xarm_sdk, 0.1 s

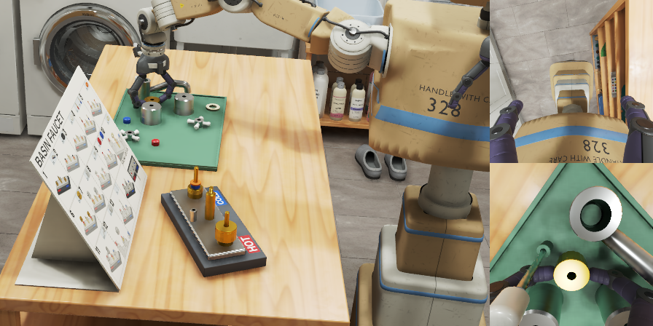R -166 -772 882, 0 0 -100, -69 72 0, 37, tips 0 -27 130, 0 27 131. L 283 -8 1186, 0 0 -100, 0 -100 0, 126, tips 0 75 146, 0 -74 147. Base. Camera 1752 -336 1810, -87 -8 -48, -13 99 8
right.set_servo_cartesian([-166.3, -771.7, 882.1, -179.9, 0.0, -136.0])
right.set_gripper_position(250)
right.move_thumb(0.0, -26.7, 129.9)
right.move_index(0.0, 26.9, 130.5)
left.set_servo_cartesian([283.1, -8.1, 1186.2, -179.9, 0.1, 0.0])
left.set_gripper_position(850)
left.move_thumb(0.0, 74.6, 146.0)
left.move_index(0.0, -74.0, 146.5)
base.move(0.0, 0.0, 0.0)

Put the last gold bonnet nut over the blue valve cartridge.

right.set_servo_cartesian([-166.2, -771.8, 882.3, -179.8, 0.0, -136.0])
right.set_gripper_position(142)
right.move_thumb(0.0, -19.3, 127.1)
right.move_index(0.0, 13.8, 125.2)
left.set_servo_cartesian([283.0, -8.2, 1186.2, -179.9, 0.1, 0.0])
base.move(-0.2, -0.1, 0.0)
